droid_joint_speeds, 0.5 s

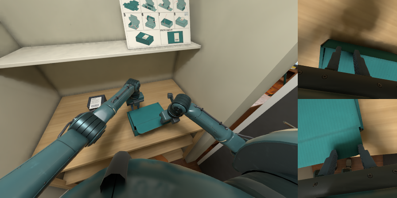R joints 19 36 -31 125 34 -101 36, 406 -196 133, 31 5 -95, 15 -99 0, 50. L joints 62 -17 -47 30 29 -84 47, 581 -37 90, 10 3 -99, 18 -98 -1, 29. Torso joints 474. Base. Head -14 43. Camera 108 -19 607, 71 -17 -68, -24 -97 0

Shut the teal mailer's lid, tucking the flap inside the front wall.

[-0.12, -0.06, -0.16, -0.34, -0.10, 0.25, -0.11, 0.55, 0.01, -0.01, 0.00, -0.02, 0.00, 0.01, -0.01, 0.73, 0.000, 0.000, 0.000, 0.000, 0.00, 0.00]
